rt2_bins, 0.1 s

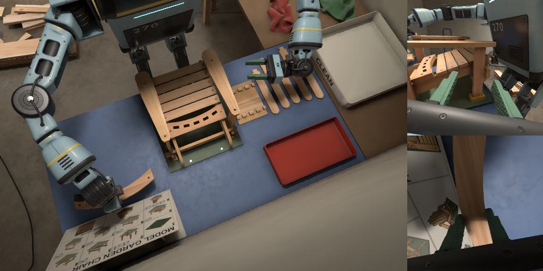R 614 -370 88, 1 -1 -100, -100 -1 -1, 37. L 352 276 173, -35 -94 -2, -92 34 -19, 60. Base. Camera 782 -126 1112, -25 13 -96, 38 93 3

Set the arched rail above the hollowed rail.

0 128 141 140 128 128 128 255 128 128 128 128 128 128 116 128 128 128
